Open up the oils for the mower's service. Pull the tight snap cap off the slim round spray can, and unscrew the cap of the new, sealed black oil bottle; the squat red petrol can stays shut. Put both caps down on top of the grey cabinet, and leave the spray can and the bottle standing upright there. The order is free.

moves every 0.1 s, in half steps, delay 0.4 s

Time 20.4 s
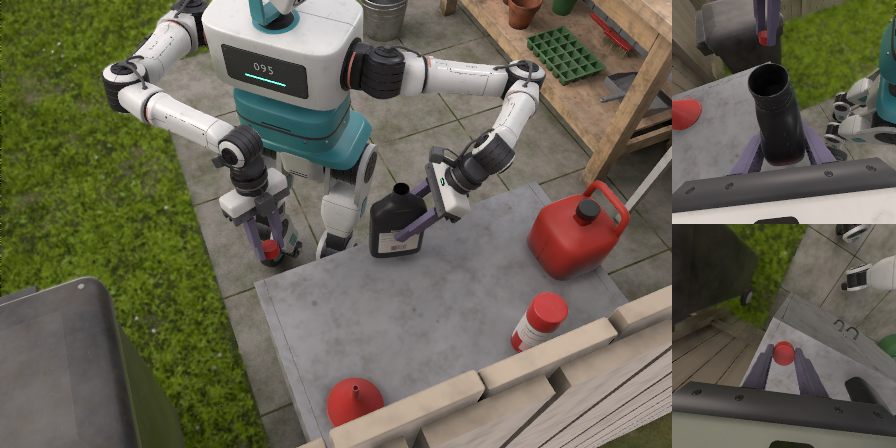C556 R460754399509597476575509566038e392690460 L530751414438578489482500598055e598716487

R502550493 L628488475500454500500e494498526
R501534498 L622496477500456500500e496498516
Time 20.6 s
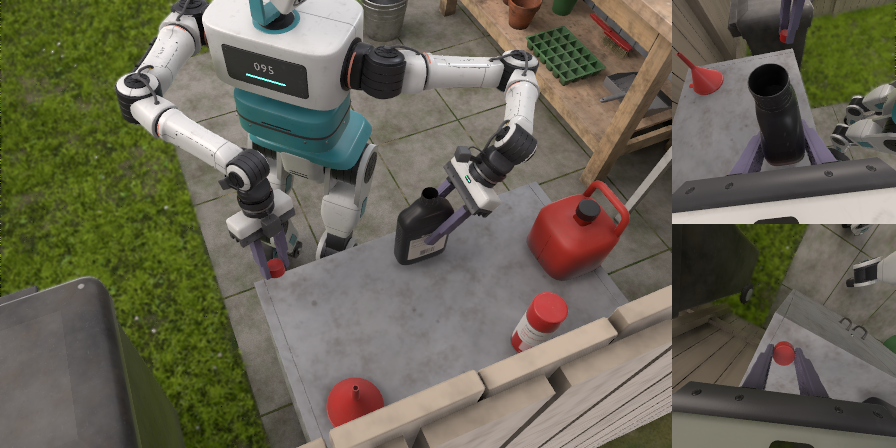C556 R463766392509597476575510566038e399699457 L548752411444578473456500590055e597719501

R500516498 L602512480500464500500e497500511
R500506500 L579528486500472500500e497502511
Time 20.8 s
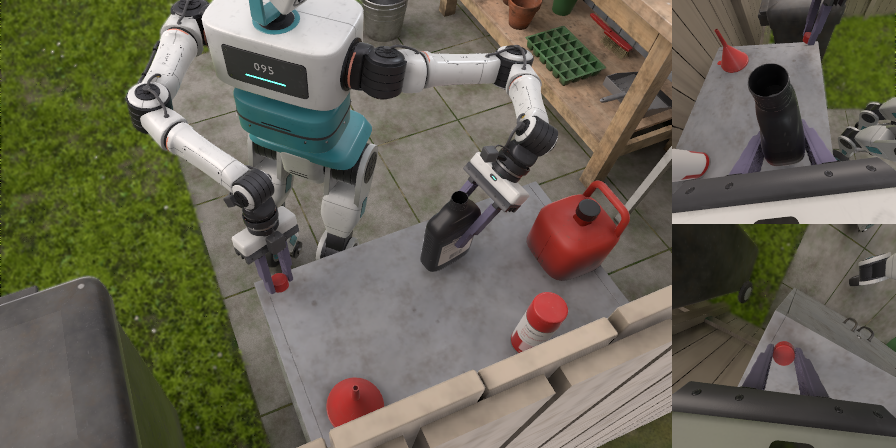C556 R463772391509597476574509567038e401701457 L559751409448578465444500583055e596720504

L546534492500482500500e496508509
L519530495
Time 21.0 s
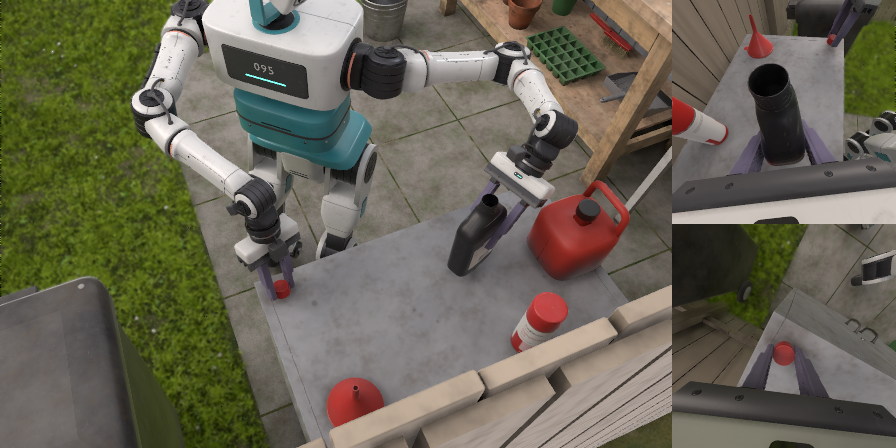C556 R464778390509597476574510567038e402705457 L576751406456578455428499569055e595719507

L503516497
hold
